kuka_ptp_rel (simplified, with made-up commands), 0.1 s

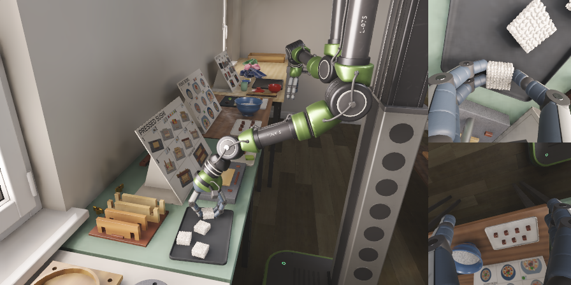R joints 63 -15 116 -24 -68 -141, 195 -542 1009, 0 0 -100, 16 99 0, 126, tips 0 -75 146, 12 74 147, -12 74 147. L joints 5 -9 76 -26 -32 -141, 422 274 813, 0 0 -100, 90 44 0, 32, tips 0 25 144, 12 -25 146, -12 -25 146. Torso joints 838. Base. Camera 198 1061 1428, 23 -88 -41, -97 -25 0

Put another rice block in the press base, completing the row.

L: PTP_REL {A1 0.01, A2 -0.43, A3 1.45, A4 0.69, A5 -0.92, A6 -0.83}
L: GRIP(15.7)
L: SET_index({index_x 0.0, index_y 1.3, index_z 0.7})
L: SET_middle({middle_x 0.0, middle_y 1.3, middle_z 0.2})
